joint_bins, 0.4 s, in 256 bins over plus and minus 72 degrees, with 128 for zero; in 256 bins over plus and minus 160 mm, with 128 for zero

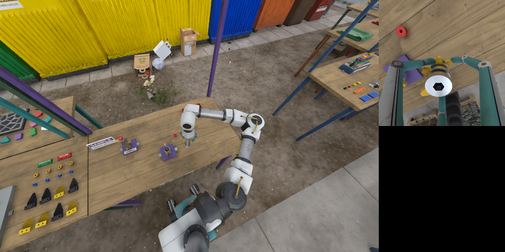R joints 103 60 -91 114 -85 94 30, 448 -221 90, 0 0 -100, -92 -40 0, 46, tips 0 -27 198, 27 16 199, -25 15 199. Torso joints 285. Camera 116 -43 954, 45 -25 -86, -49 -87 0

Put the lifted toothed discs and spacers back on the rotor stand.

137 113 132 119 138 136 136 45 128 128 128 128 128 128 128 128 128 129
